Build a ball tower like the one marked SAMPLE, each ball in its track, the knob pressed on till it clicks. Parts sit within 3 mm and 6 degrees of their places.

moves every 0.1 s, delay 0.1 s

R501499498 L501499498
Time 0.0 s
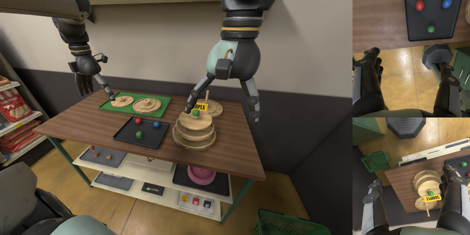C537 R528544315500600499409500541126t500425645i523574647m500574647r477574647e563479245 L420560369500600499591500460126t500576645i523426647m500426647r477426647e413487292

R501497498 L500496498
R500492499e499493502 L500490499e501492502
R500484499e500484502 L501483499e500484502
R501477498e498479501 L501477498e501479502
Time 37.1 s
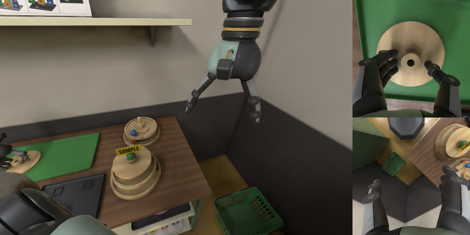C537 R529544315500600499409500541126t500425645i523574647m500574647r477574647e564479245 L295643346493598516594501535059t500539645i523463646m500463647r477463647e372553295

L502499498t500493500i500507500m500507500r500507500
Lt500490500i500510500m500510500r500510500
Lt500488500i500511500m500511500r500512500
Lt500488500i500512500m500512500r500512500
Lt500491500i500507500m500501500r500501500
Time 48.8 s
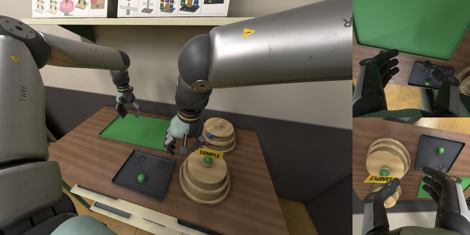C537 R508586322494599513400493507049t500466645i523533646m500533647r477533647e572495267 L435605395500600500599500487055t500537644i523465646m500464646r477465646e419510322

B499511556
B499509547
B499508537
B499506527
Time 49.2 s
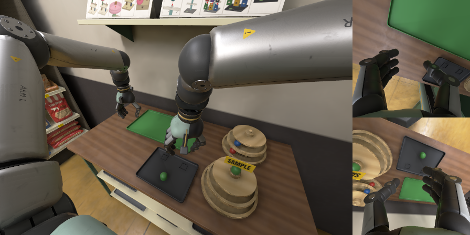C537 R508586322494599513400493507049t500466645i523533646m500533647r477533647e572495267 L436605396500600500599500486055t500537644i523465646m500464646r477465646e419510322

B500503516
hold
hold
hold
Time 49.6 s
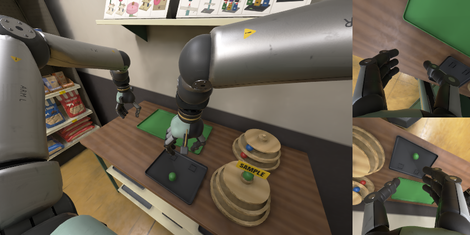C537 R508586322494599513400493507049t500466645i523533646m500533647r477533647e572495267 L436605396500600500599500486055t500537644i523465646m500464646r477465646e420510322

hold
hold
R498508499501499500500
R497518500501498500500
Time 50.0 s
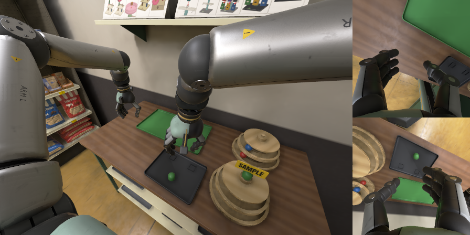C537 R507586322494599513400493507049t500466645i523533646m500533647r477533647e571496267 L435605396500600500599500486055t500537644i523465646m500464646r477465646e419510322

R496530501501497500500
R494537503502496501500
R492543502503495501500e493521519
R491545502503495501500e490521519
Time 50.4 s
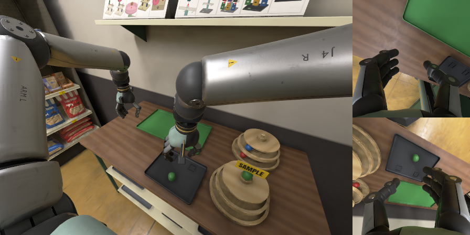C537 R505599323493599515400492502049t500466645i523533646m500533647r477533647e570501273 L435605396500600500599500486055t500537644i523465646m500464646r477465646e419510323

R491546502503495501500e489524520 L501498498
R491545502503496501500e489526519
R492542502502496500500
R493538502502496500500
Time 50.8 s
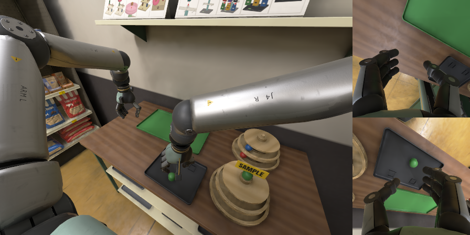C537 R501619325491598518400492495049t500466645i523533646m500533647r477533647e566511281 L436605396500600500599500487055t500537644i523465646m500464646r477465646e419510322

R495530502502497501500
R496520501502498501500
R499510499
R500502499501499500500
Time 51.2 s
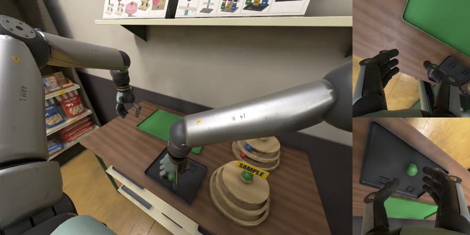C537 R498633326490598519401492490049t500466645i523533646m500533647r477533647e563520286 L436605396500600500599500486055t500537644i523465646m500464646r477465646e419510322

hold
hold
R500508501
R499517504
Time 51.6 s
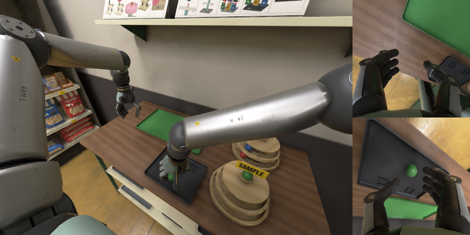C537 R498634326490597520401492489049t500466645i523533646m500533647r477533647e562520286 L436605396500600500599500486055t500537644i523465646m500464646r477465646e419510322

R499521505
R498522505e500526510
R499520504e503526509
R499514502e502520506
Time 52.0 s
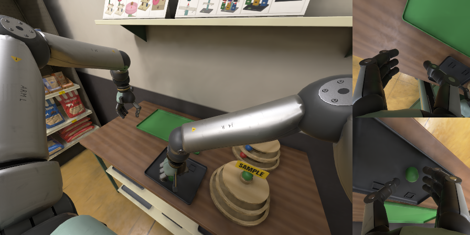C537 R497643329490598520401492489049t500466645i523533646m500533647r477533647e561529290 L436605396500600500599500486055t500537644i523465646m500464646r477465646e419510322

R500507499
hold
hold
hold
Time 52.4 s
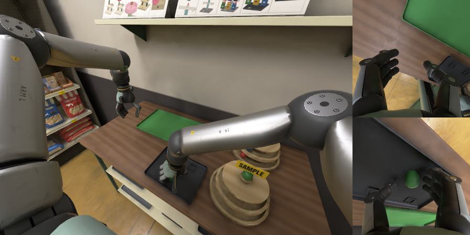C537 R497647329490597520401492489049t500466645i523533646m500533647r477533647e562534291 L436605396500600500599500486055t500537644i523465646m500464646r477465646e419510322

Rt500501500i500499500m500498500r500498500
Rt500505500i500495500m500495500r500495500
Rt500508500i500492500m500492500r500492500
Rt500511500i500489500m500490500r500490500
Rt500502500i500499500m500499500r500499500
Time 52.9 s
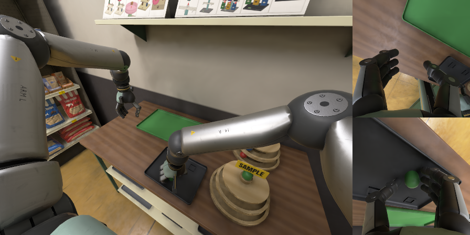C537 R497647329490597520401492489039t500471645i523527646m500527647r477527647e562534291 L436605396500600500599500486055t500537644i523465646m500464646r477465646e419510322

Rt500507498i500497499m500496499r500496499
Rt500501500i500498500m500497500r500498500
Rt500500501i500500501m500499500r500499500
Rt500505499i500498500m500497499r500498500
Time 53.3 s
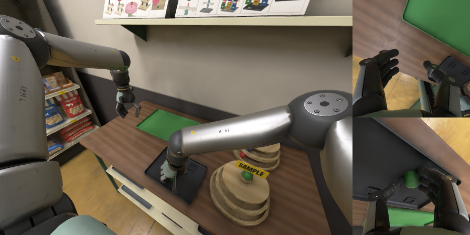C537 R497647329490597520401492489031t500475644i523523646m500524647r477523646e562534291 L436605396500600500599500486055t500537644i523465646m500464646r477465646e419510322

Rt500512496i500495498m500495498r500495498
R500497499t500515495i500493498m500492498r500493498
R500488499t500512496
R503479501500501501500t500511497i500495499m500486497r500495499
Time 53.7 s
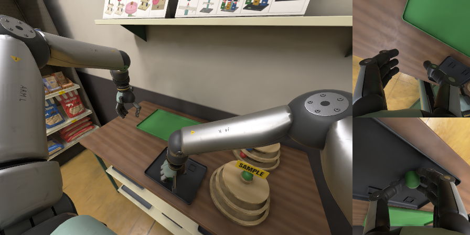C537 R497646329490597520401492489028t500480643i523519645m500526647r477518645e562533291 L436605396500600500599500486055t500537644i523465646m500464646r477465646e419510322

R514472508500503501500m500484496
R526470515500505500500t500508498
R535473522500505500500t500507498i500499500m500487497r500499500e520485492
R540478526500505500500t500506499i500500501m500488498r500501501e520488492
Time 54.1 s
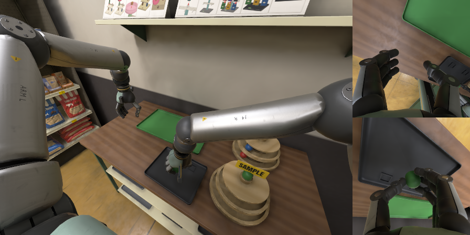C537 R505634334490597520401491494028t500480644i523515644m500526647r477514644e568527289 L436605396500600500599500486055t500537644i523465646m500464646r477465646e419510322

R542481528500506500500t500505499i500501501m500489498e520492493
R544483528500507500500t500503499i500502501m500490498r500502501e519496494
R544484527500506500500t500502500i500503501m500491498r500503501e517497494
R544485526500506500500t500501500i500503501m500492498r500503501e514498495
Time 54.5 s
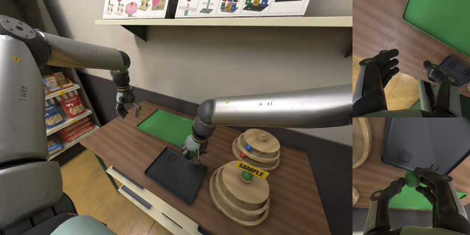C537 R523627347492597521400491504029t500479644i523516645m500526648r477516645e577523285 L435605396500600500599500486055t500537644i523465646m500464646r477465646e419510322

R546485525501506500500t500501500i500503501m500493498r500503501e514498495
R546486522501506500500t500501500e513499495
R548485520501506500500t500501500i500502501m500495499
R549485517500506500500i500502500r500502500
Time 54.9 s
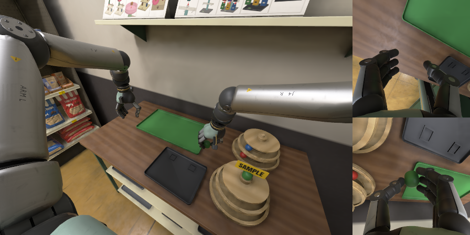C537 R543621358494597522401491513030t500477645i523519646m500524647r477519646e584521282 L435605396500600500599500486055t500537644i523465646m500464646r477465646e419510322

R549485514500506499500t500501499
R550485512500506499500m500496499
R550485509501506500500t500502499m500495499
R552485506501506500500t500505499i500498500m500494499r500498500e511498494
